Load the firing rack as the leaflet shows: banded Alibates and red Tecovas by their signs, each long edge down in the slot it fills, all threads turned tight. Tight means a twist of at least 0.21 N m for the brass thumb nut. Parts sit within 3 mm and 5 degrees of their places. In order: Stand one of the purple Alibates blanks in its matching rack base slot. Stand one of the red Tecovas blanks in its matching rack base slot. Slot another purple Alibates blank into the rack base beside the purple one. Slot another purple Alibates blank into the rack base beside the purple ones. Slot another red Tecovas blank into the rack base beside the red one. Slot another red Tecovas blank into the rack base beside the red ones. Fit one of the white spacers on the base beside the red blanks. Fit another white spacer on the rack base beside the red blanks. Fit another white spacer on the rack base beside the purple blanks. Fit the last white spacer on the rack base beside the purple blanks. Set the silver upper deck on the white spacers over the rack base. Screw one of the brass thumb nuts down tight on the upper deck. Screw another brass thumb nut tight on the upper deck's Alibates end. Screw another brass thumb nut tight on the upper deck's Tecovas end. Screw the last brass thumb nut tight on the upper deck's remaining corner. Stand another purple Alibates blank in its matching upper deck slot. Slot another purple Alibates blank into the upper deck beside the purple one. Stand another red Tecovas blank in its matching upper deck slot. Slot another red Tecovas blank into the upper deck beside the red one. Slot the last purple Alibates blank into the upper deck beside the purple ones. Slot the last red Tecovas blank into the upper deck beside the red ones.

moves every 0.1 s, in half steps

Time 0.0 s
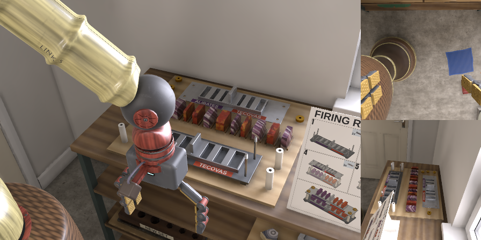C539 R482658371499600500590500457132e406516371

R497496498
B502499500
B509495500
R499498502 B517490500
B525486500
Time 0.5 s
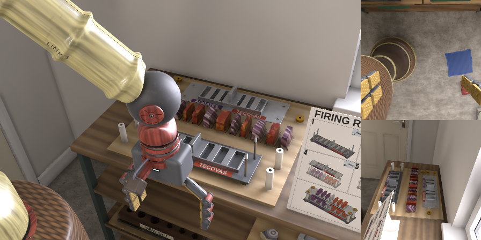C539 R485658373500600500590500457132e410516373

B532483500
B538479500
B542477500
B544476500
B544476500
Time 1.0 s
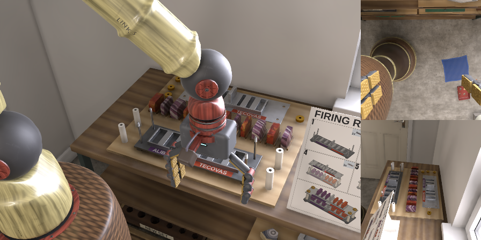C539 R506658388499600500590500457132e429517387

B543477500
B539479500
B533482500
B527485500
B519489500
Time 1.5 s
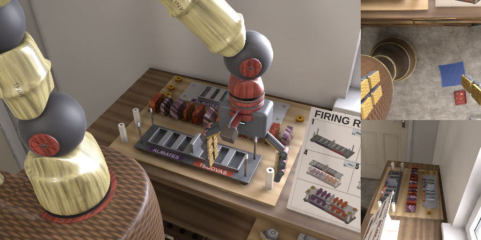C539 R523658400499600500590501457132e446516399

B510494500
hold
hold
hold
hold
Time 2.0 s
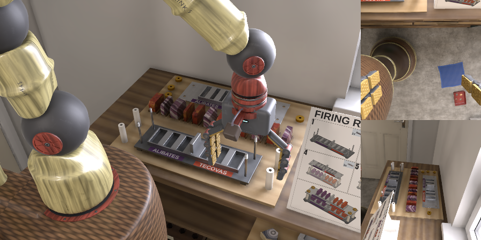C539 R523658401500600500590500457132e448516401

hold
R487490523
R472478546
R457468568
R452464581
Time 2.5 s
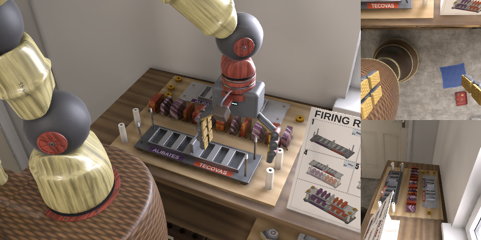C539 R518654412500600499590500457132e442515402

R449464586502502501500
R451466587502502501500
R454466586
R454464586
R453464588
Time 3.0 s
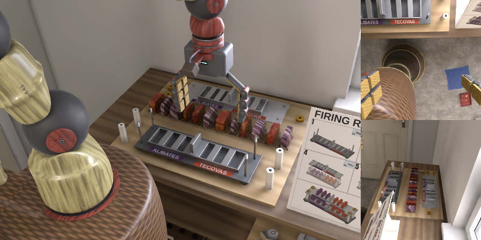C539 R506645436500600498590499456132e430514401

R451464587503502502500
R451464587
R453464588
R453466588
R453468588
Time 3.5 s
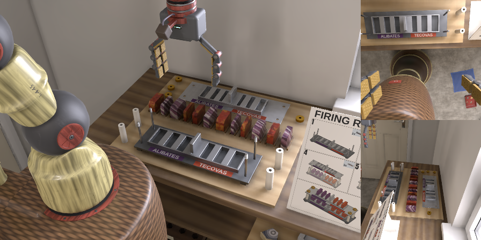C539 R493636459501600498589499455132e428513399

R453470588
R454474586502502501500
R462490572
R470504554
R484508528
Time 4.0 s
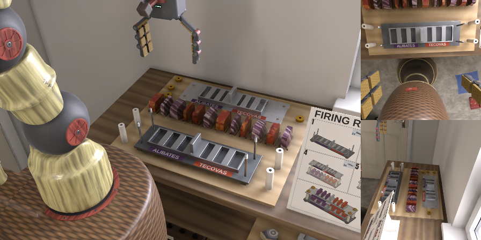C539 R483634479501600498589498454132e432513403

R496502507
R502496497503500502500
hold
R503502499502500501460
R509522517500500500460
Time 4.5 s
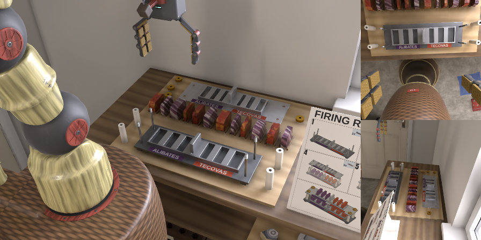C539 R483635479500600499589500454132e433513404

R517546535500500500460
R524568550
R529582558
R530586561
R528586560503500499460
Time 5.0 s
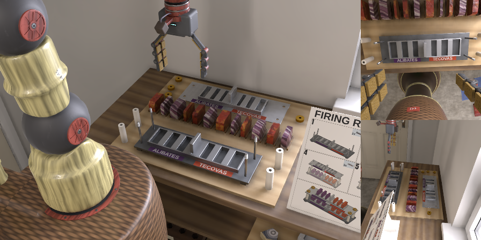C539 R490655494499600498589500454114e446518425

R528584560503500499460
R528586560503500499460
R529586562505500498460
R529586562505500498460
R531584563503500499460
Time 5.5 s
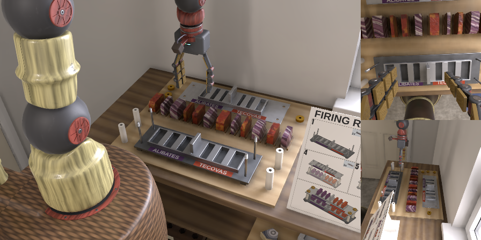C539 R498679511499600499589500454080e460531448

R531586563503500499460
R530588561503500499460
R528588560503500499467
R527588559
R524586555
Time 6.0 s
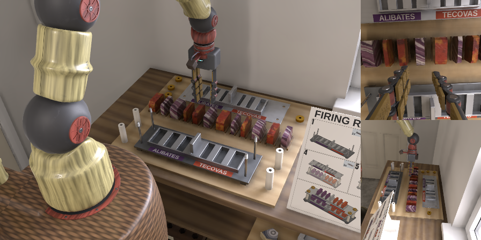C539 R506703528499600499589501454036e471551468

R521578544
R515564531
R508536514
hold
hold
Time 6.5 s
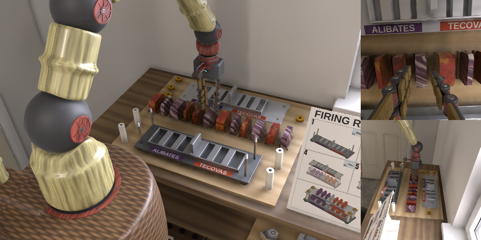C539 R508715534499600499589500454034e475563477

hold
hold
hold
hold
hold
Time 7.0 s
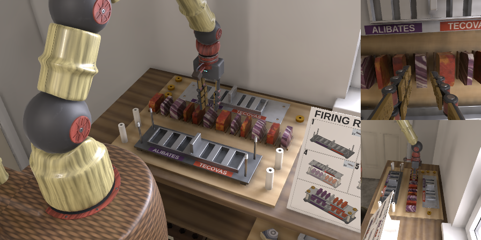C539 R508715534499600500589500454034e475563477

R499494497
hold
hold
hold
R499518497
R499536497
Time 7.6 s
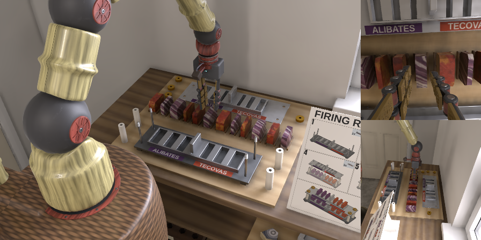C539 R508716534499600500589500454034e476564477

R500542496
R501530498
R499518497
R499506497
R499500497
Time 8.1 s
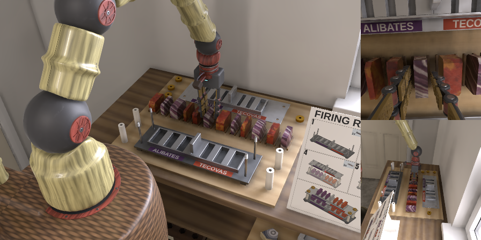C539 R508724534499600500589500454034e477569480

hold
hold
R500496500500498500466
hold
hold
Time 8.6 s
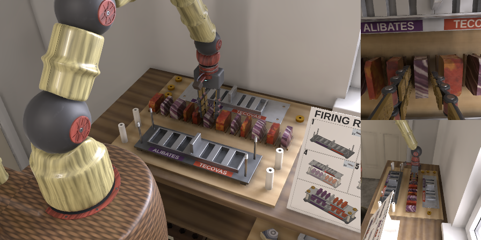C539 R508724534499600500589500454034e477569480

hold
hold
hold
R499498497
hold
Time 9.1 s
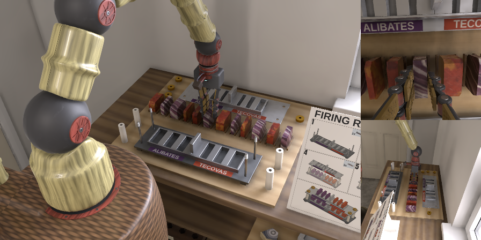C539 R508724534499600500589500454021e477569480

hold
hold
hold
hold
R499474497
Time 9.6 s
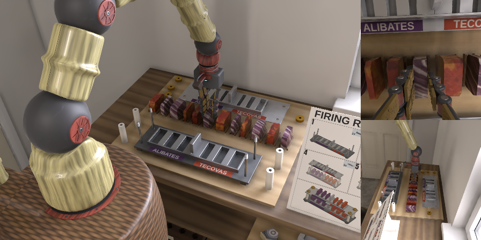C539 R508724533499600500589501454021e477569480

R498450492
R485436473
R467442445
R453456428
R450470421
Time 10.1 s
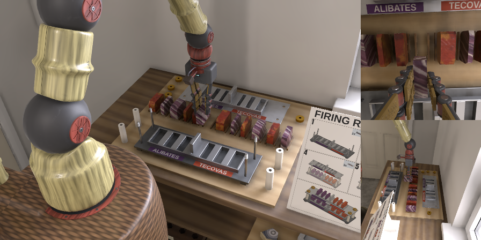C539 R501711522500600500589500454021e472556471

R449480419
R449482419
R449484419
R452488422
R463504440
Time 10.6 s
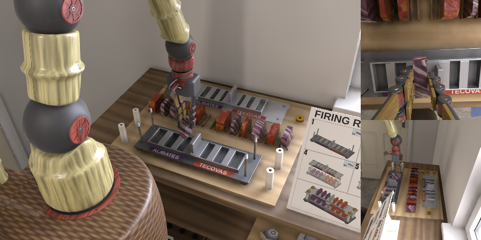C539 R487708501500600500589500454021e465545460

R476518461
R490518481
hold
hold
hold
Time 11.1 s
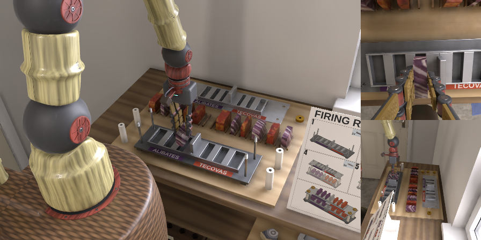C539 R485711498499600500589500454021e465546460

hold
hold
hold
R499496497
hold
hold
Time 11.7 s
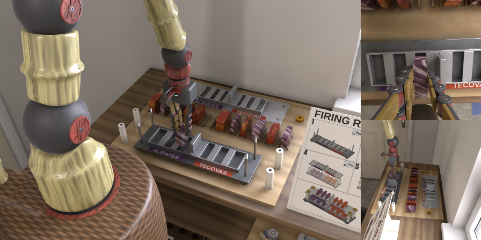C539 R485711498499600500589500454021e465546460

hold
R501502498502502501500
R502510497
R502518497
R499520497502500501500
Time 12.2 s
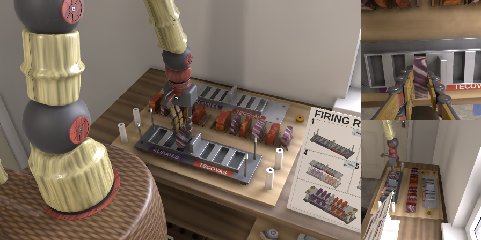C539 R485714498499600500589501454021e466548461

R499520497
R499518497
R501514498
R501508498
hold
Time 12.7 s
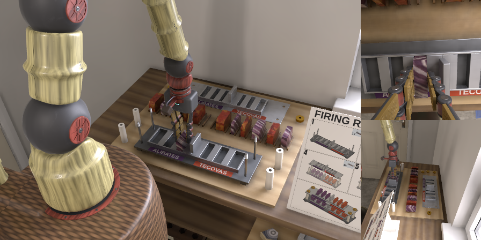C539 R485719498498600501589502454021e468552464

hold
hold
R499496497500500500510
hold
hold
hold
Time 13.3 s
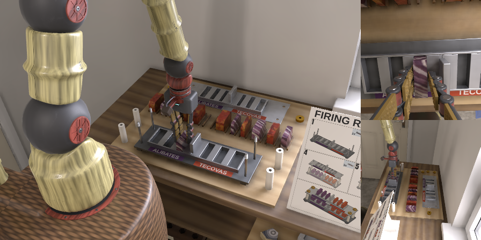C539 R485719498498600501589502454029e468552464

hold
hold
R501498498
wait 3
R499472497
R499442497
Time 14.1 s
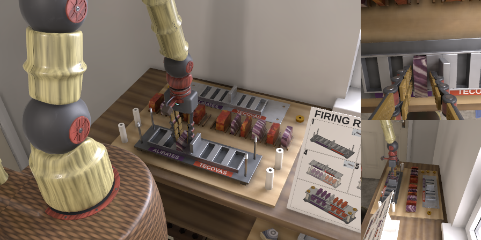C539 R485718497498600501589502454031e467551463

R502416501
R509412505499500502510
R535440527
R561478550498500499500
R576508565
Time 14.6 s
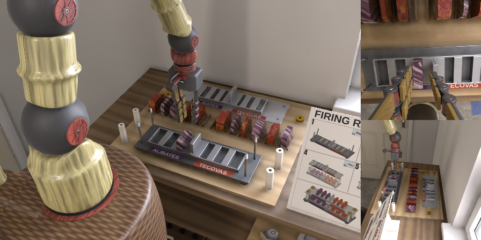C539 R492701503499600501589502454031e465542457

R577518566
R575518563
R574516560501500498500
R574518560
R569524557
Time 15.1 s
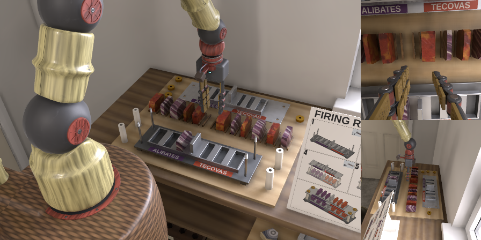C539 R512707521498600499589501454041e477555468

R550532542
R528538523
R509524508502500497500
R500506500
hold
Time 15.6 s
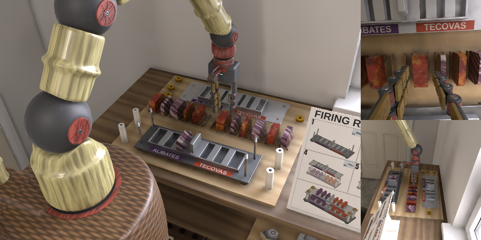C539 R520715528499600500589500454041e482563473

hold
R498518499
R500536500
R499540497
R500528500500500500500
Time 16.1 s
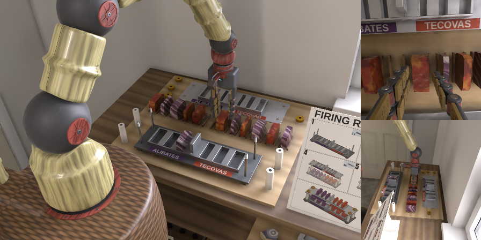C539 R520721527500600500589500454041e483568475

R499516497
R499508497
hold
hold
R498496499500500500460
R498496499500500500460
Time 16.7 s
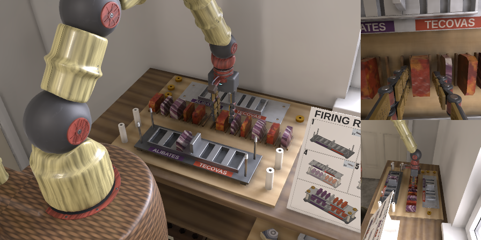C539 R520724527500600500589500454041e484570476

R498496499500500500460
hold
hold
R499498497500500500462
hold
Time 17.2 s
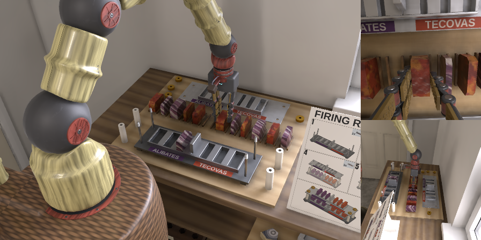C539 R520724527499600500589500454029e484570476

hold
hold
hold
hold
hold
R499472497
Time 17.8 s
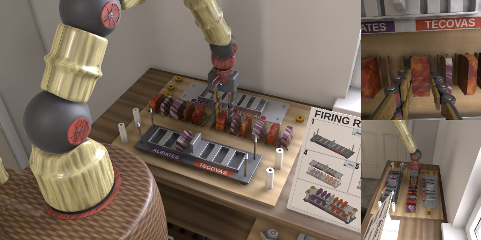C539 R520724527499600500589501454029e484570476

R499444493
R503416483
R504410461
R508424436
R510446416
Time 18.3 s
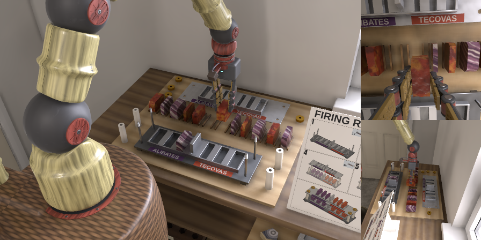C539 R521706520500600500589500454029e480555466

R512474406
R512490401
R513502399
R513506399
R510514400
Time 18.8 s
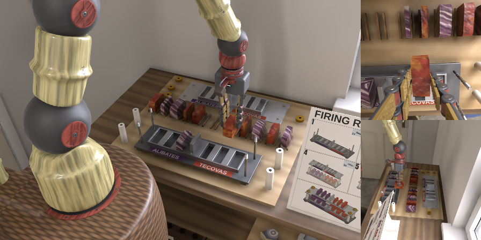C539 R524705494499600500589501454029e483548452

R510518405
R507524422
R505526446
R501518473
hold
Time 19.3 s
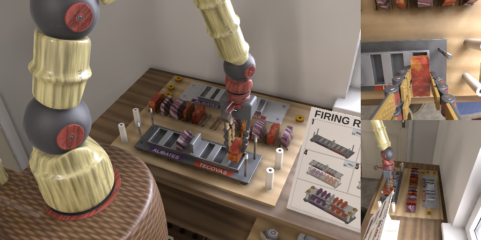C539 R526711476499600500589501454029e488549446

R497494501
hold
hold
hold
hold
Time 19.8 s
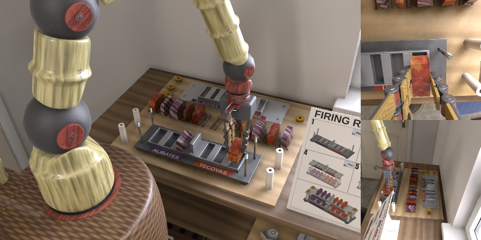C539 R526711476499600500589500454029e488549446

R497494501
hold
hold
R497496498
hold
R497500498
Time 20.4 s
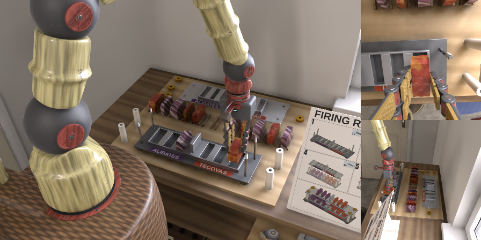C539 R526711476499600500589500454029e488549446

R497506498
R497514498
R498518499
R498518499
R497520498
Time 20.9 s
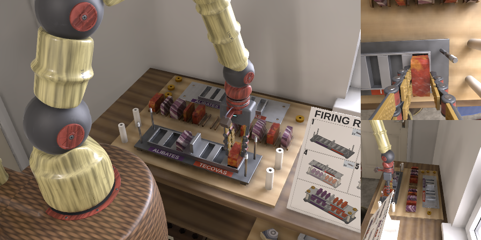C539 R526716476499600500589501454029e490552447

R497516498
R497510498
R498502499
hold
R498496499
hold
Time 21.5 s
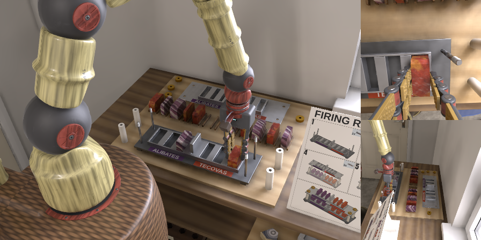C539 R526719476499600500589501454029e491555448

hold
R498498499500500500511
hold
hold
hold
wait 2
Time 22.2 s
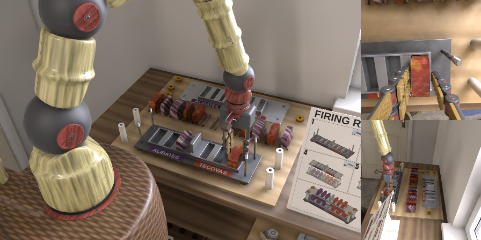C539 R526719476499600499589501454040e492555449

hold
hold
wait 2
R497470501
R497440501501500498497
R502414505
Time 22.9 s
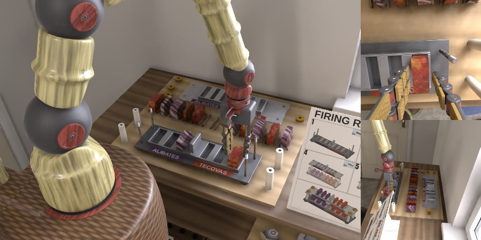C539 R526714477500600500589500454040e489551447

R505406512
R520412534
R533432555499500502500
R544470573
R549508580
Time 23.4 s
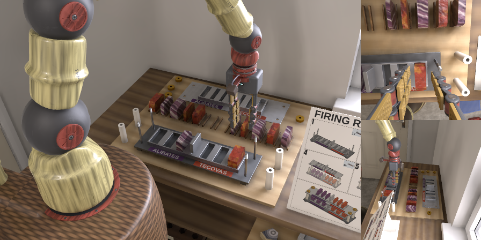C539 R533696487500600500589500454037e484543446

R547534579
R546544577
R542550572
R541552566
R531552552
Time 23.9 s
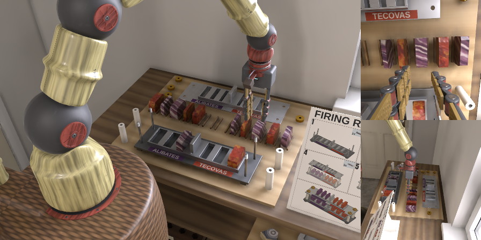C539 R546708508499600499589501454037e494560460

R521546537
R508526518
hold
hold
hold
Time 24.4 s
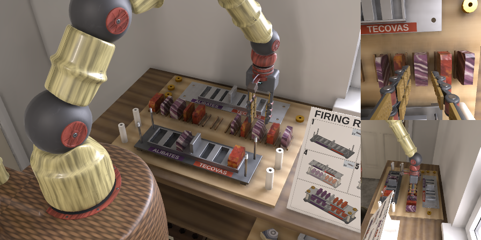C539 R548715513499600499589501454037e497567463

R498518499
R500536500
R498540499
R498528499
R497516498
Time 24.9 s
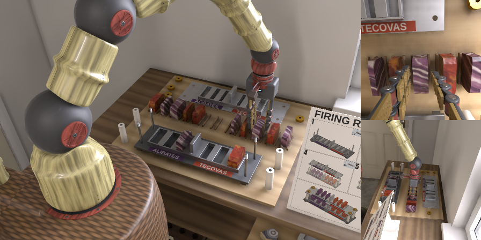C539 R549723513499600499589501454037e499573465

R497508498
hold
hold
R499496502501500498463
hold
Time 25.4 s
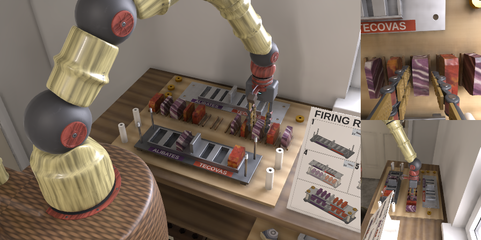C539 R549724513500600500589500454037e499574466

R497496498
hold
hold
R498496499
hold
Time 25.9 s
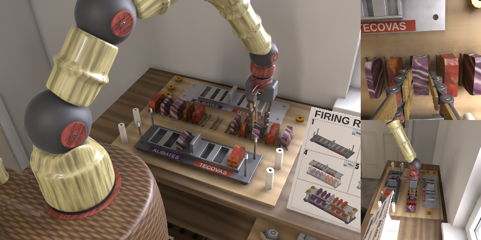C539 R549724513500600500589500454025e499574466

hold
hold
hold
hold
hold
